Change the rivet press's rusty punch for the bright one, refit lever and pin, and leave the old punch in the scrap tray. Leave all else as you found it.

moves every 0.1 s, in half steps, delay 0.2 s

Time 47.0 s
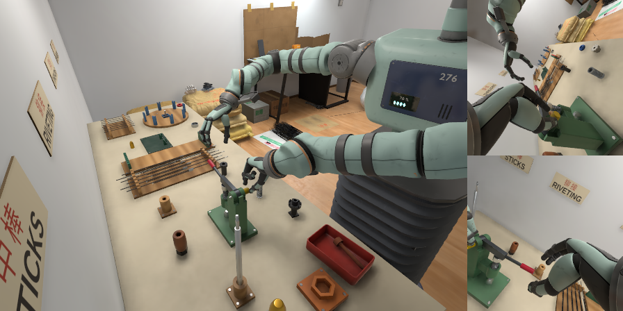C533 R479590414499593463416479450045t512511605i517568606m503568606e534553508 L502602376464593502550521416008t513474605i513446605m505462552e584539316

L568448495i500492500m500500505e537464456
L555462495m500500504e531486462
L539476497m500499503e521486478
L522486499
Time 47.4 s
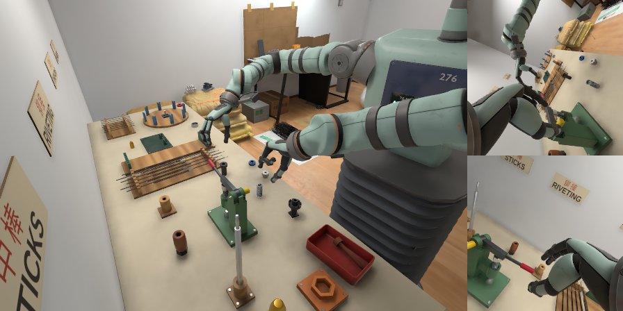C533 R480590414499593463416479450045t512511605i517568606m503568606e534553508 L515590375463593501550521416027t513488605i513433606m505464559e590523309

Lm500500501
hold
hold
hold
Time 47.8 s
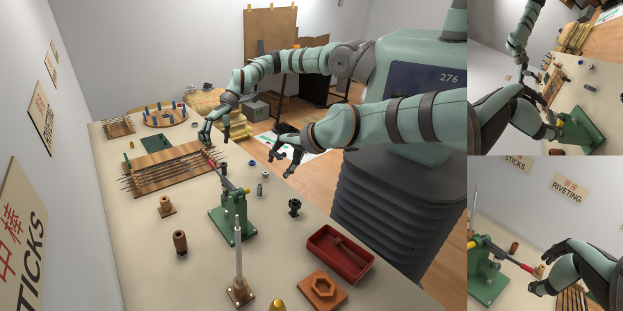C533 R479590414499593463416479450045t512511605i517568606m503568606e534553508 L520587375464593501550521416030t513490605i513432605m505463562e593521306

hold
hold
hold
hold
